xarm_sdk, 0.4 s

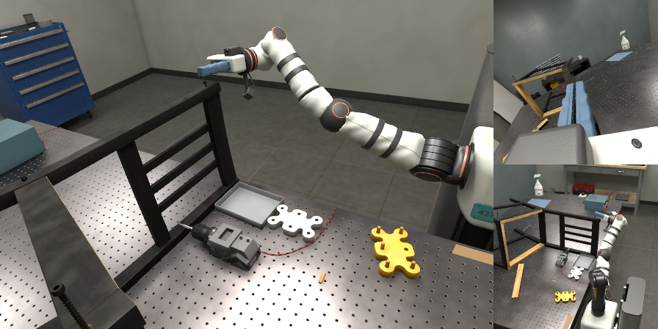R 246 -711 366, 94 -33 8, -31 -94 -16, 3. Camera 876 -182 627, -68 -47 -56, -51 86 -10
arm.set_servo_cartesian([245.9, -711.3, 365.6, -64.6, -79.8, -134.3])
arm.set_gripper_position(25)

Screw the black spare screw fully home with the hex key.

arm.set_servo_cartesian([247.4, -709.2, 364.4, -63.1, -80.0, -136.1])
arm.set_gripper_position(0)
